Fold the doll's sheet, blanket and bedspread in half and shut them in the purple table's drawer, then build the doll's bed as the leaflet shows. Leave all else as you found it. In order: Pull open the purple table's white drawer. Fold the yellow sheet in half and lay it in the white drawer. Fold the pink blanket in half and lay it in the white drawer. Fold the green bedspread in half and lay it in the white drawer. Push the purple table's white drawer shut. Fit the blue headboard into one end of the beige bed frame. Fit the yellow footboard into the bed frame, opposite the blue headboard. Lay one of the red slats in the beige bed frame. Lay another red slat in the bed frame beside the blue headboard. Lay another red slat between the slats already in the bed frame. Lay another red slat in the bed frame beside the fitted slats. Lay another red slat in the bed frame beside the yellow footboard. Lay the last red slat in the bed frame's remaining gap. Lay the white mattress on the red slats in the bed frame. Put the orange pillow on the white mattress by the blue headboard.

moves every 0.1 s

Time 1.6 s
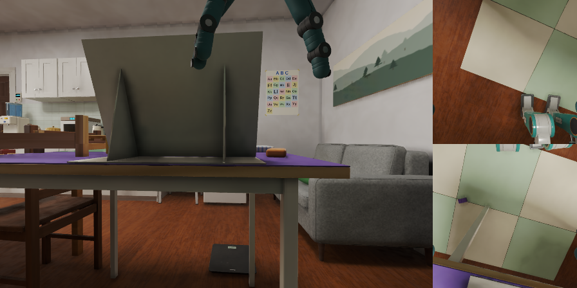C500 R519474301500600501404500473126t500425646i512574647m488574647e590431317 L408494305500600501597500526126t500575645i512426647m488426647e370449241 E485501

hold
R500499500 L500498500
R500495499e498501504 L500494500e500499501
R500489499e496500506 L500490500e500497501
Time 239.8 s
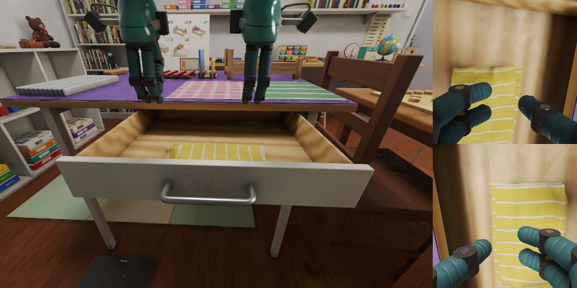C528 R521517344501597524497524403024t500479646i512520647m488520647e590461304 L473518345497597524503476597024t500521645i512480647m488480647e416428300 E503529

R499501501502500500500t500485500i500515500m500515500 L500501501502500500500t500515500i500485500m500484500
R499502502504500500500t500482500i500518500m500518500 L499502503504500499500t500518500i500482500m500482500
R499503503506500500500 L499504504506500499500
R499505505507500499500 L499505506508500499500
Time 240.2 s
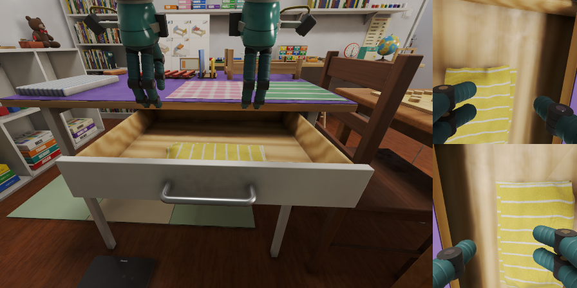C528 R520518345501595530496530405056t500463646i512535647m488536647e590461304 L473519347498596529503471596056t500537645i512464647m488464647e415428300 E503529

R499505506508500499500 L499505507509501499500
R499506508509500500500 L498505509509501499500
R499505509509500500500 L499505509509500499500m500499500
R499506509509500499500 L500506510509500499500
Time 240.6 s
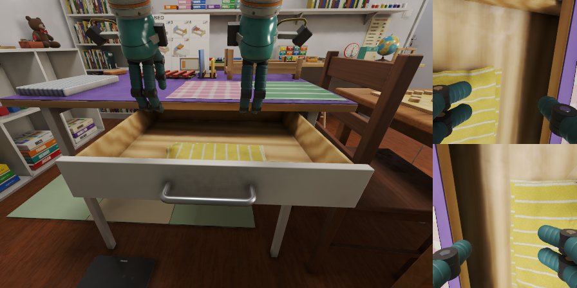C528 R520520348501592540497540408061t500460646i512538647m488538646e590463304 L473521350500592540503460592061t500540645i512462647m488462647e414429300 E503529

R499506510509500500500 L500506510509501499500
R499506510509499500500 L499507511509501499500e502506503
R500506511509500499500 L500506512509500499500
R500507511509500499500 L501506512509500499500
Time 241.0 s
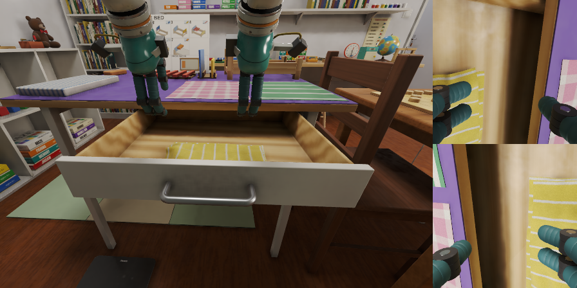C528 R520523353502585553497553415061t500460646i512538647m488539646e590465304 L473524355501585553503447585061t500540645i512461647m488461647e415432301 E503529

R500507512509500500500 L500507512509500499500
R500507512509499500500 L500507512509500500500
R500507512509500500500 L500507513509500500500
R500508513510500500500 L501507514510500499500
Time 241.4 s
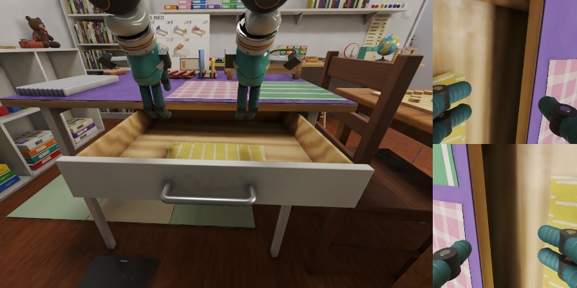C528 R520525359502577564497564423061t500460646i512538647m488539646e589468304 L473527361502577564503436577061t500540645i512461647m488461647e415437303 E503529

R500509515510500499500 L500508515510500499500
R501509517510500499500 L500509517510500500500e505514506
R501508518509500500500 L501509518510500500500
R501508517507500500500 L501507518508500500500
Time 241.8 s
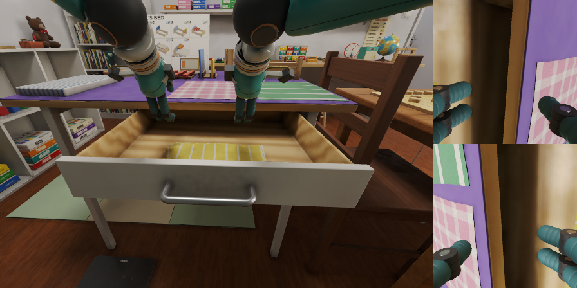C528 R520529366503567574498574433061t500460646i512538647m488539646e588473304 L473530369502567574502426567061t500540645i512461647m488461647e417444306 E503529

R501506517506500500500 L501506517506500500500
R501504517505500500500 L500505517504500500500
R501503515 L500504515503500500500
R501502510 L501502511
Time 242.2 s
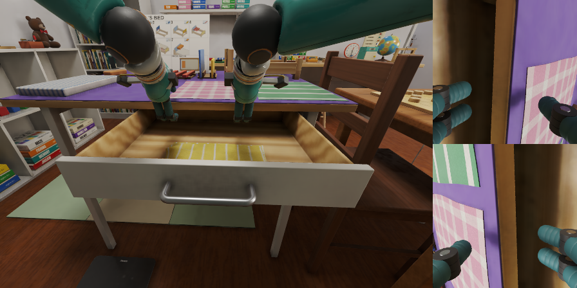C528 R520531374503562578497578438061t500460646i512538647m488539646e586475304 L473532376502562578502422562061t500540645i512461647m488461647e418449307 E503529

R500501506501500500500 L501500506
L500500502e501497500
Le501498500
R501500500
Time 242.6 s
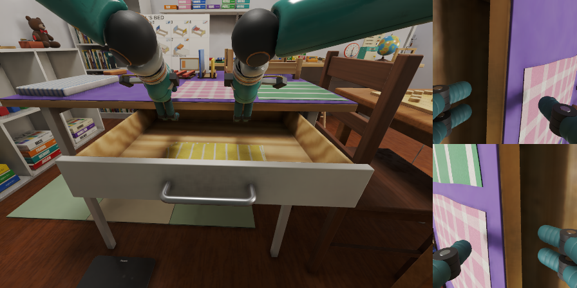C528 R520531375503561579497579439061t500460646i512538647m488539646e585476304 L474532377502562579502421562061t500540645i512461647m488461647e419449308 E503529

hold
R500501500
hold
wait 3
R500499501 L500500501
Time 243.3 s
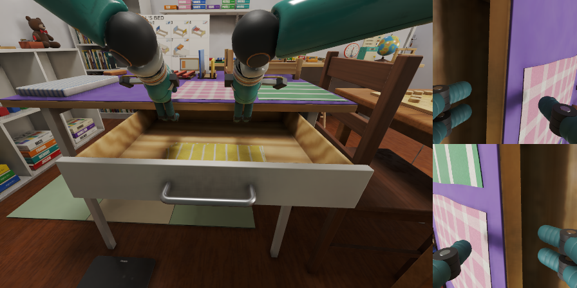C528 R520531375503561579497579439061t500460646i512538647m488539646e585476304 L474533377502562579502421562061t500540645i512461647m488461647e419449308 E503529

R500500502 L500500503
R500500504 L500500504
R500501505 L500501505
R500501505500499499500 L501501505
